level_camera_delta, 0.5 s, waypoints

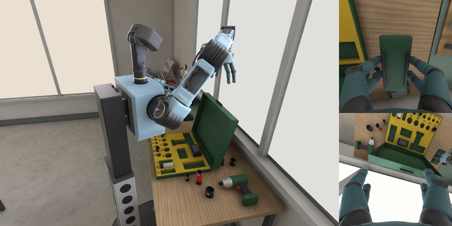R 283 279 971, 0 100 0, -48 0 88, 112, tips 19 -66 131, 19 66 131, -19 66 131, -19 -66 131. L 118 701 1331, -1 99 12, -15 -12 98, 51, tips 18 34 131, 19 -34 131, -19 -34 131, -19 33 131. Base. Camera 812, 0 45 89, 100 1 0

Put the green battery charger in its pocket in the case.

R500500499500500500500 L483488293500524514485t500475493i500539486m500540485r500462486 B500500500
